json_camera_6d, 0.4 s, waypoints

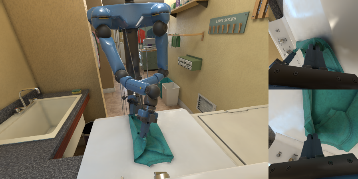R 46 229 623, -22 97 -4, 88 21 42, 3. L -14 165 857, -10 84 -54, 53 50 69, 3. Base. Camera 1478, -7 -91 -40
{"right": {"position": [0.046, 0.229, 0.623], "rotation": [-0.422, -0.061, 0.905, 0.880, 0.214, 0.425], "gripper": 0.003}, "left": {"position": [-0.014, 0.165, 0.857], "rotation": [-0.845, 0.214, 0.490, 0.526, 0.504, 0.686], "gripper": 0.003}, "base": [0.000, 0.000, 0.000]}

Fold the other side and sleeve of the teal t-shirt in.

{"right": {"position": [0.059, 0.232, 0.628], "rotation": [-0.488, -0.081, 0.869, 0.828, 0.269, 0.491], "gripper": 0.002}, "left": {"position": [-0.009, 0.167, 0.859], "rotation": [-0.954, 0.116, 0.276, 0.296, 0.492, 0.818], "gripper": 0.001}, "base": [0.000, 0.000, 0.000]}
